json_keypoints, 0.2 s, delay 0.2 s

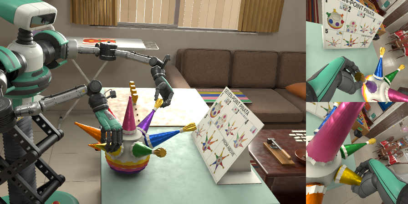R 562 -266 158, -9 -17 -98, 95 -30 -3, 29, tips 12 23 124, 21 69 125, 4 67 125, -13 63 122, -27 64 109. L 656 103 218, -12 -92 -38, -83 -12 55, 20, tips 15 -28 124, 21 -65 126, 3 -62 125, -13 -56 121, -28 -59 109. Base. Camera 977 -1318 801, -22 90 -37, 96 27 7
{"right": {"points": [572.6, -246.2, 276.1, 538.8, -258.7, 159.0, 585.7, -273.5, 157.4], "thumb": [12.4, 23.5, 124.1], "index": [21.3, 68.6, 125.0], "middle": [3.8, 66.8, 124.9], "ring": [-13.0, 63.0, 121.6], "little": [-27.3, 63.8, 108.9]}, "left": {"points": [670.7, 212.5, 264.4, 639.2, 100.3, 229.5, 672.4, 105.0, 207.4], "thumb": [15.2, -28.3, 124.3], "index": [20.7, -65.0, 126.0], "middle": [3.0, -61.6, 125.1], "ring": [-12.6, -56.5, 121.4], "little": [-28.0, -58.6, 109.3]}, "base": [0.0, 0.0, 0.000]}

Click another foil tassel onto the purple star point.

{"right": {"points": [571.3, -248.2, 276.2, 544.5, -262.3, 158.8, 577.4, -272.7, 157.6], "thumb": [22.4, 54.5, 113.1], "index": [20.6, 51.7, 119.7], "middle": [4.3, 58.8, 122.1], "ring": [-12.3, 57.4, 119.8], "little": [-27.2, 63.8, 108.9]}, "left": {"points": [673.7, 218.0, 267.7, 646.9, 107.0, 228.7, 667.6, 109.8, 214.7], "thumb": [18.0, -58.3, 113.1], "index": [19.8, -44.1, 118.9], "middle": [4.1, -51.9, 121.4], "ring": [-12.6, -56.4, 121.4], "little": [-27.9, -58.6, 109.3]}, "base": [0.0, -0.1, 0.000]}
